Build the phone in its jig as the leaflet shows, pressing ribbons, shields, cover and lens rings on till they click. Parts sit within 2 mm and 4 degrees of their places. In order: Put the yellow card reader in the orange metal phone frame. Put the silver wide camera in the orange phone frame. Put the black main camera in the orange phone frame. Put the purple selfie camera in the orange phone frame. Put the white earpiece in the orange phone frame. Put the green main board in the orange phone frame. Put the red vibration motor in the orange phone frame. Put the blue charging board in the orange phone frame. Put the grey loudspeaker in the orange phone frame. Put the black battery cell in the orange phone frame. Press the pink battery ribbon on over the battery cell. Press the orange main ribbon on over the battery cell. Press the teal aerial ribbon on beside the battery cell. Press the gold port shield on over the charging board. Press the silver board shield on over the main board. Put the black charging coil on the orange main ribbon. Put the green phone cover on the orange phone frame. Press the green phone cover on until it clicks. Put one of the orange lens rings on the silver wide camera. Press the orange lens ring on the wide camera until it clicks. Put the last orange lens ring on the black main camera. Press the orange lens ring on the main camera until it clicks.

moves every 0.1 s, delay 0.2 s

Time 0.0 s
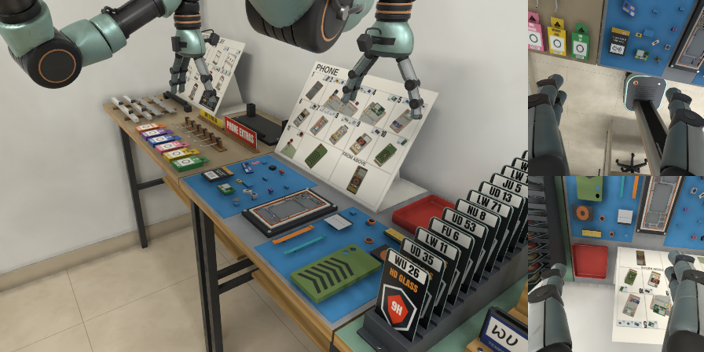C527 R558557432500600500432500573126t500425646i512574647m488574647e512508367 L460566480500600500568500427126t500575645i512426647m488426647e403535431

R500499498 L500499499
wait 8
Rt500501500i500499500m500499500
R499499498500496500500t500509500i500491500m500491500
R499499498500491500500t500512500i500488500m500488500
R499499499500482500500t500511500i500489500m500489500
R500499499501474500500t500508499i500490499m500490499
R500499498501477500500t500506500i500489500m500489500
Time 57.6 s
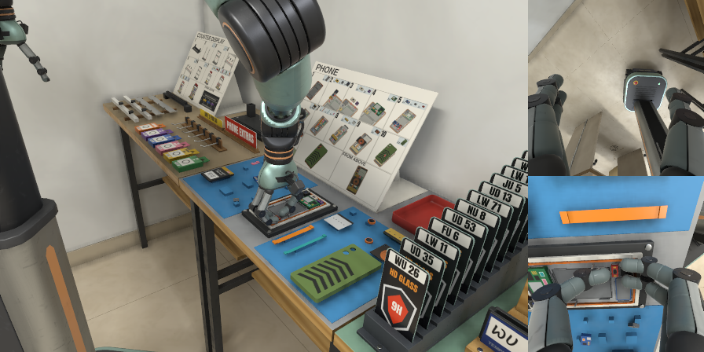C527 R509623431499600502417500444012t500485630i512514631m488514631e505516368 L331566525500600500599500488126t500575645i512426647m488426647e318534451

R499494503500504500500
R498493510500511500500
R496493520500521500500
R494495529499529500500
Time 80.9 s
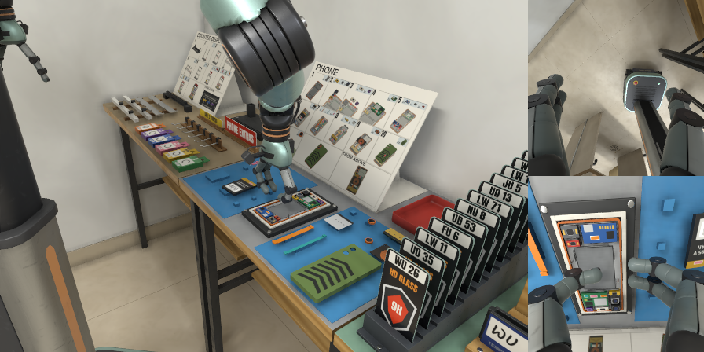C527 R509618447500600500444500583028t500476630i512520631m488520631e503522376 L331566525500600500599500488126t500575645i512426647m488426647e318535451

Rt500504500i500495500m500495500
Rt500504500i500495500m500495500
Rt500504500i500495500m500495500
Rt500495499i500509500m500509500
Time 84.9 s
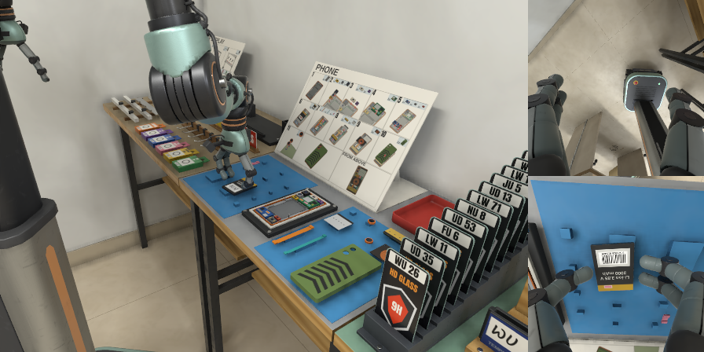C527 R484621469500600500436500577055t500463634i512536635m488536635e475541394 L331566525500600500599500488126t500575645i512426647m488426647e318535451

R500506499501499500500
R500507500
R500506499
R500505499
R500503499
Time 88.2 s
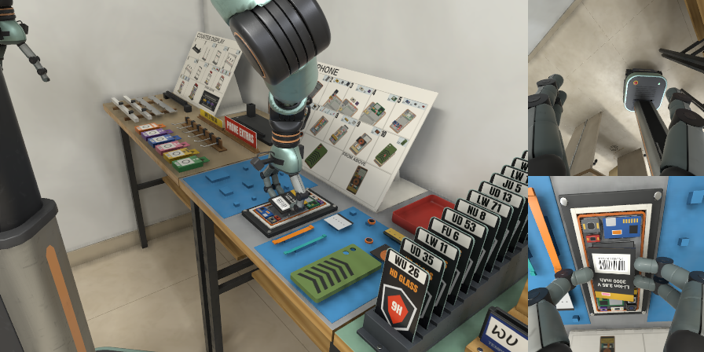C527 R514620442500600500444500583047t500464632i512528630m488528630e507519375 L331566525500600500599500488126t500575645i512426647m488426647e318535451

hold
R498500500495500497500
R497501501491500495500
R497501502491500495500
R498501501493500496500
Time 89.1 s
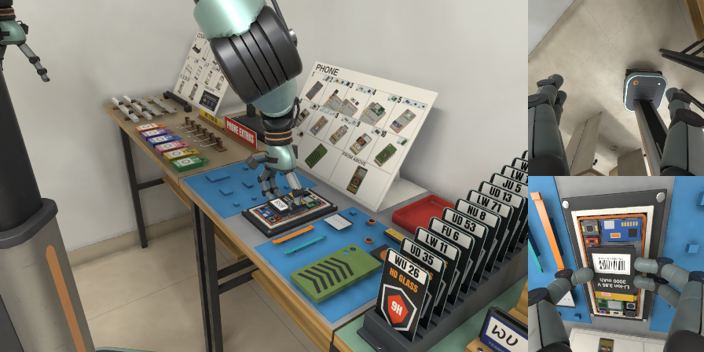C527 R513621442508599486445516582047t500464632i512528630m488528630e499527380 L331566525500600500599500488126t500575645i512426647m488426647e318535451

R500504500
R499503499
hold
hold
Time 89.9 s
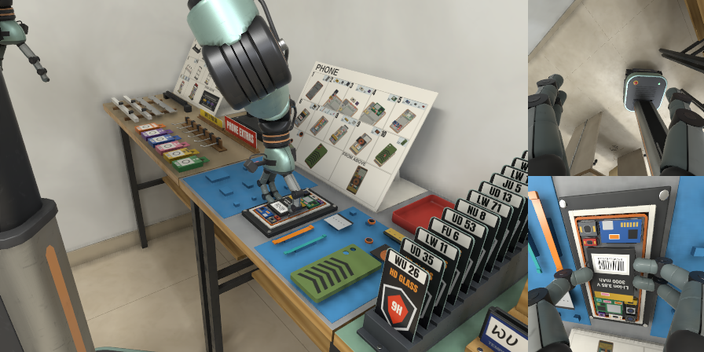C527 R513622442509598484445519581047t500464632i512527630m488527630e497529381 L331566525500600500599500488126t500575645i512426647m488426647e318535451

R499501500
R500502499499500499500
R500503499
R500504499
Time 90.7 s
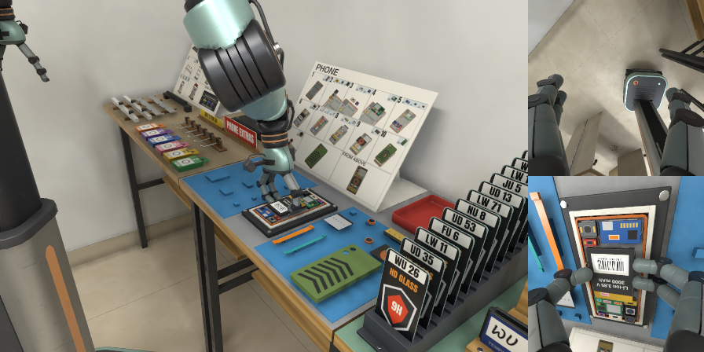C527 R513623442511598482445521581046t500463632i512526629m488526628e496530383 L330566525500600500599500488126t500575645i512426647m488426647e318534451

R500496498
hold
R500499500499500499500
R500501500
R500502500
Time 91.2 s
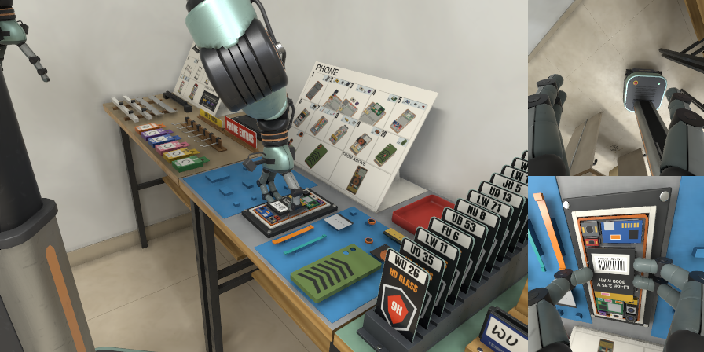C527 R513622442511598481445522581047t500464632i512527630m488527630e496530383 L331566525500600500599500488126t500575645i512426647m488426647e318535451

R500504499
R500505499499500500500
hold
hold
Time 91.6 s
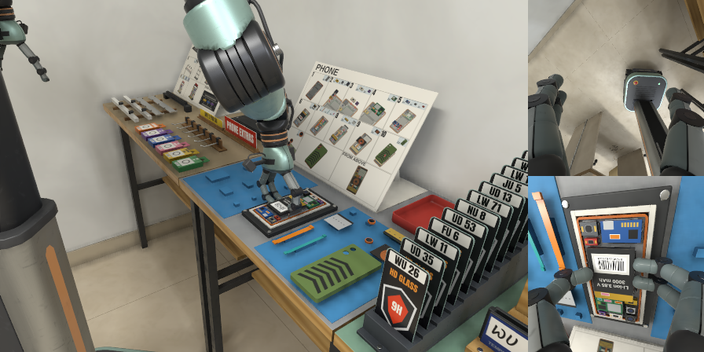C527 R513623442512597481445523581046t500463632i512526629m488526628e495531383 L330566525500600500599500488126t500575645i512426647m488426647e318534451

hold
hold
R501500498
R500497498
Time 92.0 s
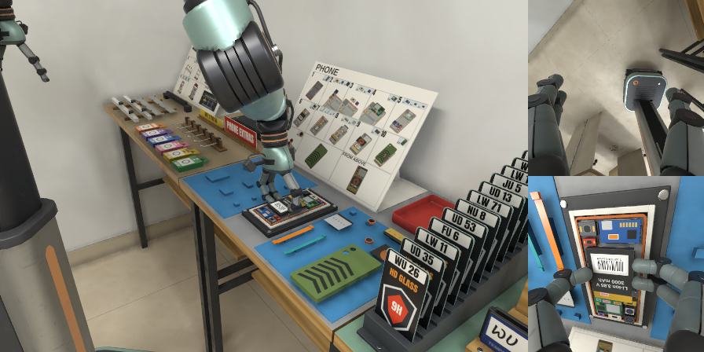C527 R513623443511597480445523581046t500463632i512526628m488526628e495531384 L330566525500600500599500488126t500575645i512426647m488426647e318534451

R500497498499500499500
R500499499498500499500
R499502499
R499503499
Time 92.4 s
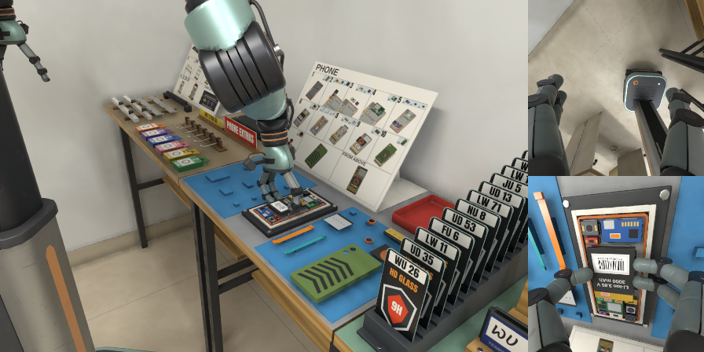C527 R513622442512597479446524580047t500463632i512527630m488527630e495531383 L331566525500600500599500488126t500575645i512426647m488426647e318535451

R500504498
R500505498
hold
hold
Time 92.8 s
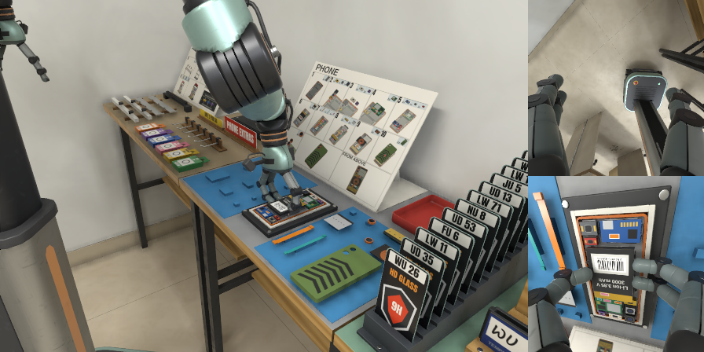C527 R513623443512597479446524580046t500463632i512526628m488526628e495531384 L330566525500600500599500488126t500575645i512426647m488426647e318534451

R501504497499500499500
hold
hold
R500503498500500500500
R500503498501500501500
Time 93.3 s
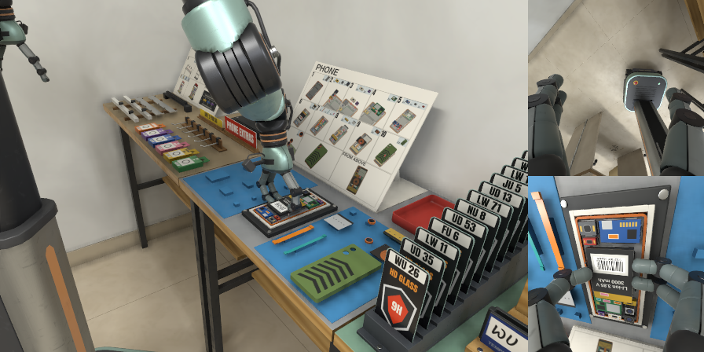C527 R513623443513597479446524580046t500463632i512525628m488525628e494531384 L330566525500600500599500488126t500575645i512426647m488426647e318534451

R500502498502500502500
R500501498503500502500
R500501498503500502500
R500501498503500502500
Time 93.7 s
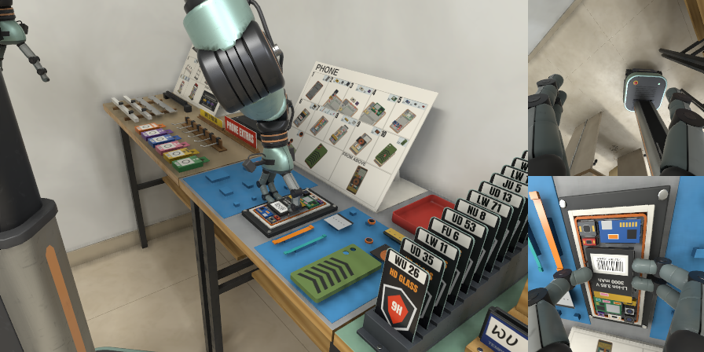C527 R513623443510598482445521581046t500463632i512526629m488526628e496530382 L331566525500600500599500488126t500575645i512426647m488426647e318535451

hold
hold
R500501499500500500500
hold
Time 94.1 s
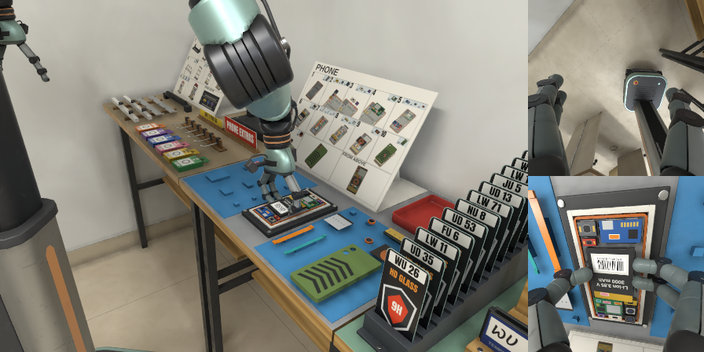C527 R513623442508599486445516582046t500463632i512526629m488526629e498528381 L331566525500600500599500488126t500575645i512426647m488426647e318535451

hold
R499501499501500501500
R500501499502500501500
R500501499502500501500
R500500499501500501500
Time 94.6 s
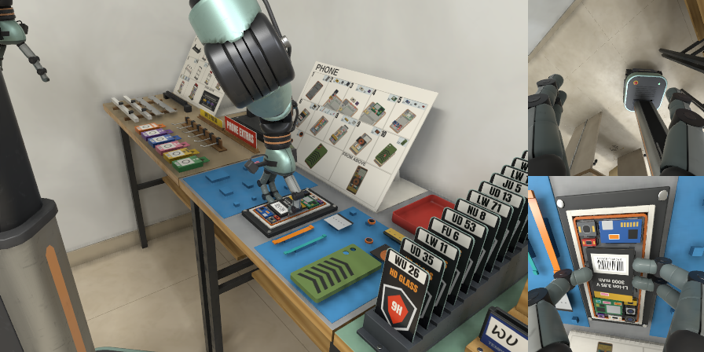C527 R513623442507599487444514582046t500463632i512526629m488526629e498528380 L331566525500600500599500488126t500575645i512426647m488426647e318534451

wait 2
Rt500505499
Rt500502500i500499500m500499500
Rt500499501i500501500m500501500
Rt500497503i500502500m500502500
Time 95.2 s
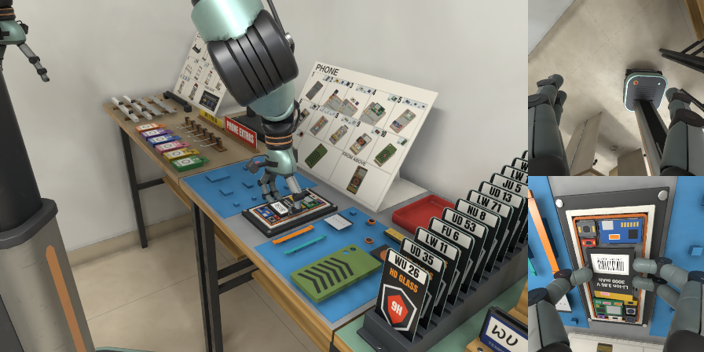C527 R513623442506599488444513582047t500463633i512526630m488526629e499527380 L331566525500600500599500488126t500575645i512426647m488426647e318535451

Rt500496504i500504500m500504500
Rt500495506i500505502m500505502
Rt500497505i500509507m500508507
Rt500500503i500510509m500509509
Rt500501500i500512510m500512510
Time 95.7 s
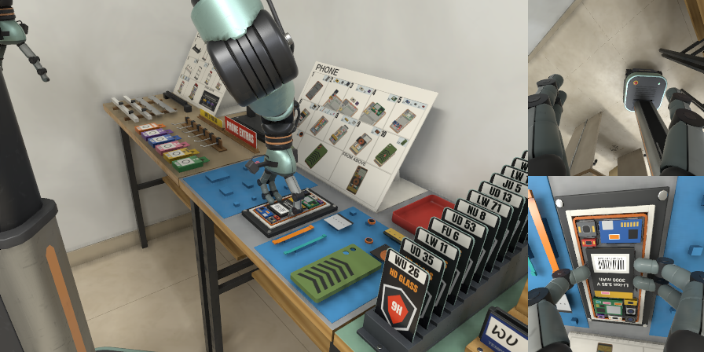C527 R513623442506599488444513582053t500459637i512529630m488529629e499527380 L331566525500600500599500488126t500575645i512426647m488426647e318534451

Ri500514509m500514509
Rt500503497i500516507m500516507
Ri500517506m500517506
Ri500518504m500518504
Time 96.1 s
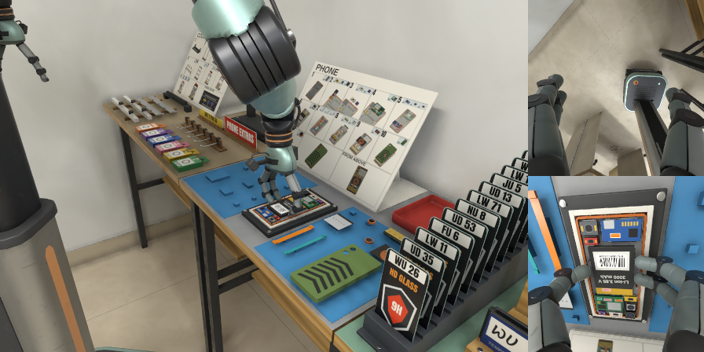C527 R513621442506599489444512582054t500460638i512530637m488530636e501526379 L330566525500600500599500488126t500575645i512426647m488426647e318534451

Ri500518504m500519504
R498507501i500519503m500520504
R498506501i500520503m500521503
R498505501i500521503m500522503
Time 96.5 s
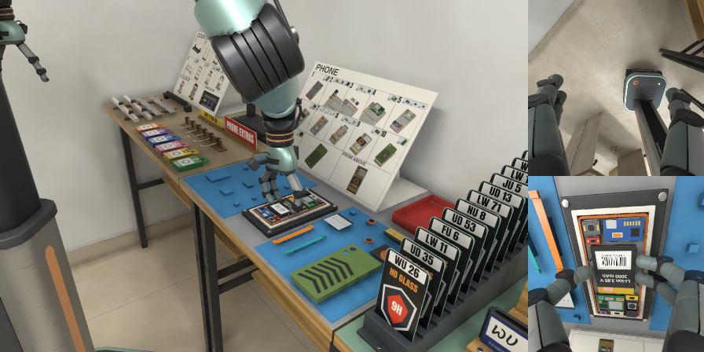C527 R513621442506599490444512582053t500462636i512532638m488532637e501525379 L330566525500600500599500488126t500575645i512426647m488426647e318535451

R498503502i500520502m500522502
R497501503i500520502m500521502
R497499503
R497498504i500517501
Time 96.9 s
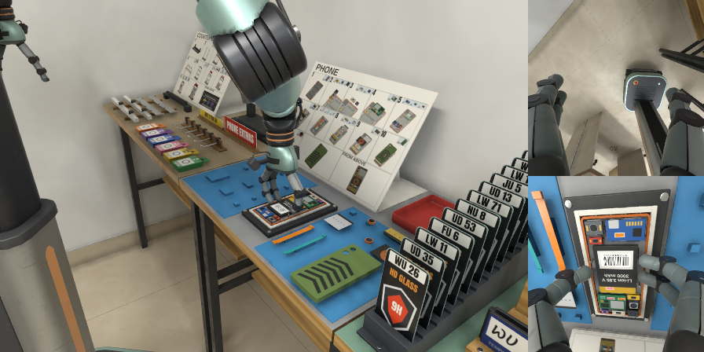C527 R513620441506599489444512582058t500462636i512537638m488537638e502525379 L331566525500600500599500488126t500575645i512426647m488426647e318535451

R499499501i500500499m500501499
Ri500487498m500487498
Ri500486498m500485498
Ri500490498m500489498
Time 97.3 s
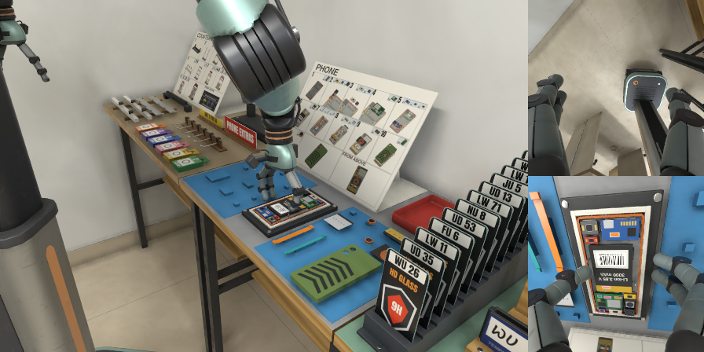C527 R512620443506599488444513582072t500462636i512550639m488551639e501526379 L331566525500600500599500488126t500575645i512426647m488426647e318535452

hold
hold
R499496500501500500500t500503497i500491493m500491493
R498493500502500501500t500511493i500487493m500488493
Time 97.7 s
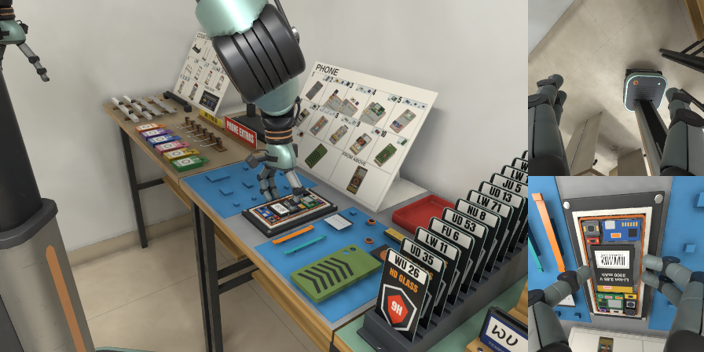C527 R513620442506599488444513582059t500462636i512538637m488538637e501526379 L331566525500600500599500488126t500575645i512426647m488426647e318534451

R492491497507500504500i500488495m500489495
R484491495512500507500t500508496m500493498
R480495493515500509500t500504499i500496500
R480500494515500509500t500503500m500498500
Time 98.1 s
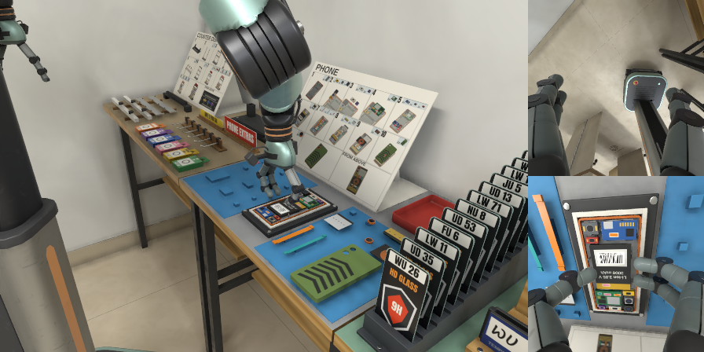C527 R510617442503600494444506583037t500472630i512526631m488526631e505520374 L331566525500600500599500488126t500575645i512426647m488426647e318534451

R486504496511501507500t500499501i500498500m500498500
R491505498508501505500t500502500i500499500m500499500
R495505500
R498503500t500502500i500501500
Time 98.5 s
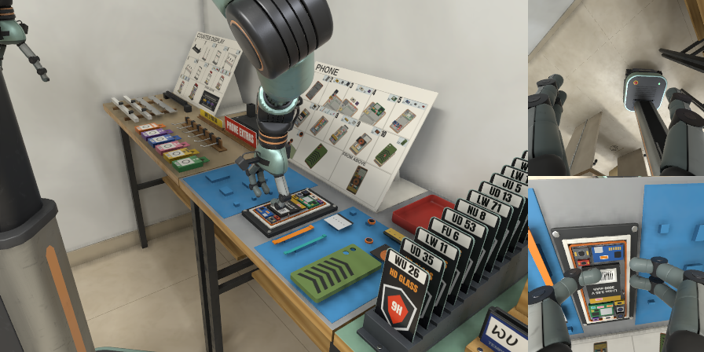C527 R503618441492599512445485582032t500474629i512523631m488523630e507515368 L331566525500600500599500488126t500575645i512426647m488426647e318534451

R499501499
hold
hold
hold
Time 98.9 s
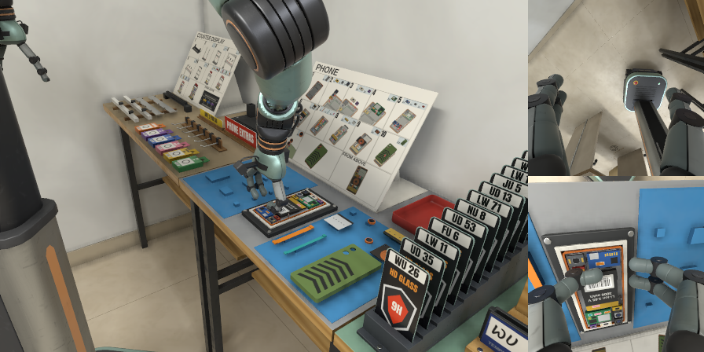C527 R502619441490598514445483582030t500476629i512523631m488523630e506515368 L331566525500600500599500488126t500575645i512426647m488426647e318534451

R500502500
R499505500
R499505500
R499504500
